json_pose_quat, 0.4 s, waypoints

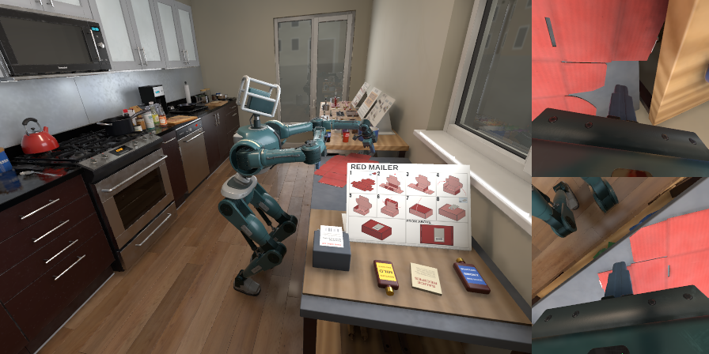R 349 118 68, -2 3 -100, 29 96 2, 0. L 667 461 70, 35 31 -89, 27 87 41, 0. Base. Camera 525 -1271 648, -31 85 -42, 95 32 -6
{"right": {"position": [0.349, 0.118, 0.068], "rotation": [0.012, -0.146, -0.989, -0.011], "gripper": 0.000}, "left": {"position": [0.667, 0.461, 0.070], "rotation": [0.148, 0.173, 0.956, 0.188], "gripper": 0.000}, "base": [0.000, 0.000, 0.000]}

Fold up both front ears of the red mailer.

{"right": {"position": [0.349, 0.118, 0.014], "rotation": [0.014, -0.146, -0.989, -0.012]}, "left": {"position": [0.674, 0.465, 0.016], "rotation": [0.149, 0.174, 0.954, 0.191]}}
